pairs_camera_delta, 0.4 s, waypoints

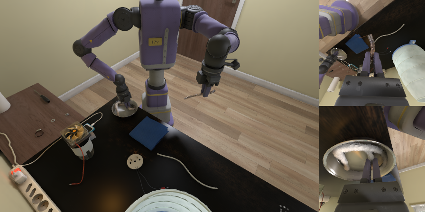R -189 -1 998, 14 76 64, 82 -45 35, 5. L 167 -51 617, -3 70 72, 24 70 -67, 8. Camera 758, 3 -70 -72

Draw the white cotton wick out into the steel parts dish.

R: position x=-12 y=-2 z=-15 rotation rx=-4.5 ry=+8.8 rz=-12.0 grip=-5 | L: position x=+0 y=+0 z=+0 grip=-8
